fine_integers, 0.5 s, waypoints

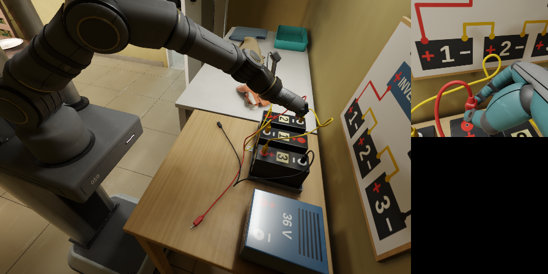R 646 295 204, 41 54 -74, 81 -58 2, 1, tips 12 30 104, 13 49 105, 5 38 53. Base. Camera 532 -217 545, -22 67 -71, 95 32 2
64631,29452,20382,-23698,-12255,-9386,84,1214,3001,10371,1332,4904,10506,524,3785,5267,0,0,0

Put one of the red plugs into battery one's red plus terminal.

68448,29300,16255,-23408,-11786,-9825,0,1669,5435,9201,1777,2555,9314,519,3732,5325,5,-10,-1
